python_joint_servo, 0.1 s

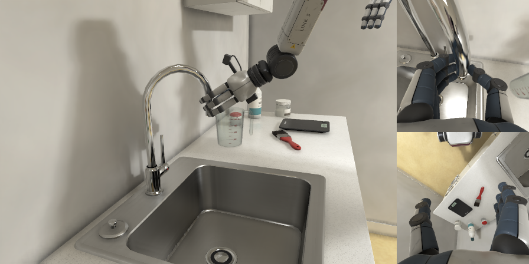R joints 141 5 65 75 143 91 148, 460 12 1360, 0 0 -100, 0 100 0, 126, tips 0 -75 145, 23 74 147, 0 74 147, -23 74 147. L joints 142 23 -15 110 41 39 62, 564 571 1147, 55 64 -53, 76 -65 0, 18, tips 0 17 144, 23 -15 145, 0 -18 146, -23 -17 146. Torso joints 321. Camera -201 905 1332, 89 -34 -31, -37 -93 -4
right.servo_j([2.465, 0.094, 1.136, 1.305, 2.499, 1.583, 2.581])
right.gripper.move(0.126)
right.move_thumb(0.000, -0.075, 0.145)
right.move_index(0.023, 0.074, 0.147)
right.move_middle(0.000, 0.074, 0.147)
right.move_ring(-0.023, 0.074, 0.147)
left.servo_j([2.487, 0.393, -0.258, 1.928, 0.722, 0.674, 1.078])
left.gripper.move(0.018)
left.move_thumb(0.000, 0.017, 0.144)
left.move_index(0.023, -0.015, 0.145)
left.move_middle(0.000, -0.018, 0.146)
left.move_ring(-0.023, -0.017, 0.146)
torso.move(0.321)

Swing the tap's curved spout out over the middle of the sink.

left.servo_j([2.489, 0.394, -0.259, 1.932, 0.719, 0.678, 1.080])
left.gripper.move(0.003)
left.move_thumb(0.000, 0.008, 0.140)
left.move_index(0.023, -0.012, 0.144)
left.move_middle(0.000, -0.012, 0.144)
left.move_ring(-0.023, -0.012, 0.144)
